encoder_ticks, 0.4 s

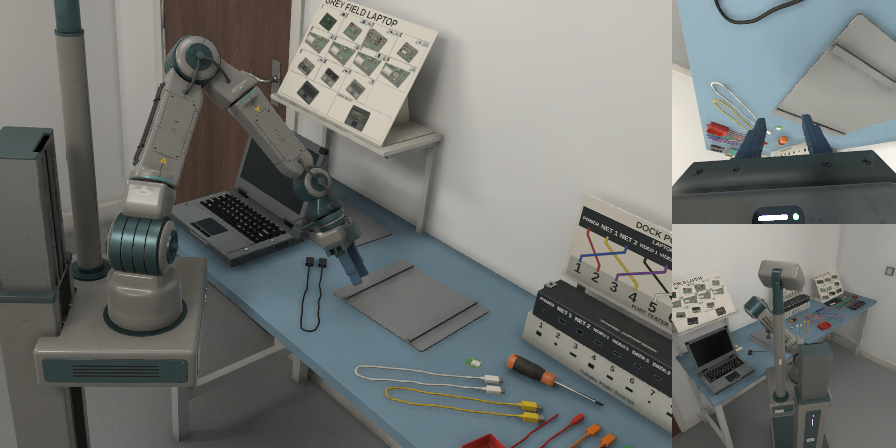R joints -79 40 -63 129 2 13 45, 505 100 113, 49 -37 -79, 36 91 -20, 46. Torso joints 491. Base. Camera 261 -1289 1013, 11 87 -48, 99 -9 8
1144,2498,1336,3511,2073,2198,2558,46,491,0,0,2048

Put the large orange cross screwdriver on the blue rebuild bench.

done
